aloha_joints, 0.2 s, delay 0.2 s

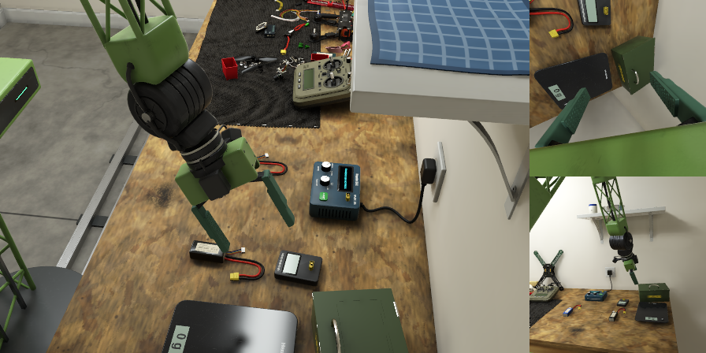R joints 20 35 124 1 -11 62, 784 -263 215, 49 -18 -85, 87 16 47, 104. Torso joints 816. Camera 881 -823 843, -11 73 -67, 99 14 -1
[0.348, 0.613, 2.161, 0.020, -0.186, 1.086, 1.00, 0.816]

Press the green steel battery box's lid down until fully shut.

done
